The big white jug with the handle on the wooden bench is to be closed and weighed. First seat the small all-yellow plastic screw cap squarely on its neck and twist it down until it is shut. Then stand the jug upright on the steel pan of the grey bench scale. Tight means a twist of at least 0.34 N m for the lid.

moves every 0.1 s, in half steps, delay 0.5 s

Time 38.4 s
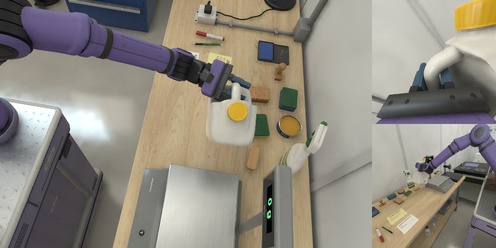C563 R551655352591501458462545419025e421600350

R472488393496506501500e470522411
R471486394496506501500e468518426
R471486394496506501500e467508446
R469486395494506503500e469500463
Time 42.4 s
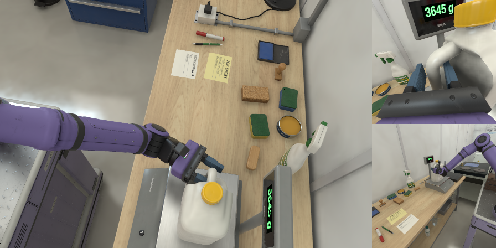C563 R531677304586500449449500414040e411611308

R430478537
R445482529
R468490516
R488494505
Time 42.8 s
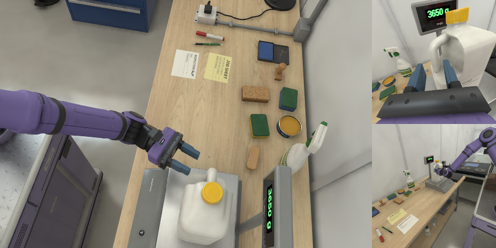C563 R517676312586500450450500414040e405603312

hold
hold
hold
hold
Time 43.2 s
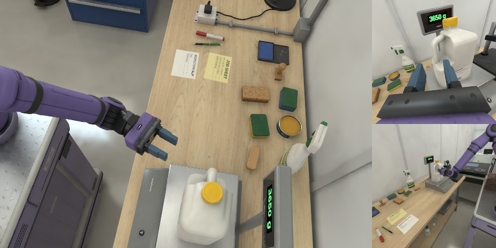C563 R501672321586500449449500414040e397594319

hold
R499500499
hold
hold
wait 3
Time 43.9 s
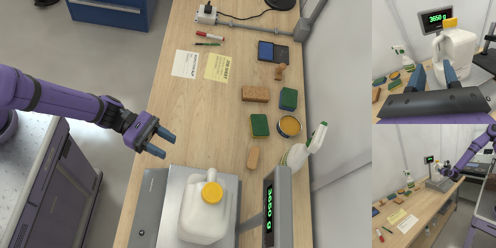C563 R501672321586500449449500414040e396593319

hold
hold
hold
hold
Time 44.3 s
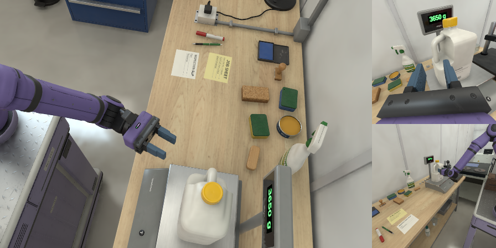C563 R501672321586500449449500414040e396593319

hold
hold
hold
hold
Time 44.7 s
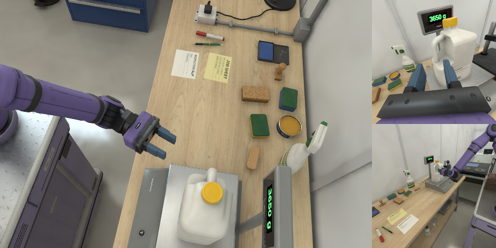C563 R501672321586500449449500414040e396593319

done
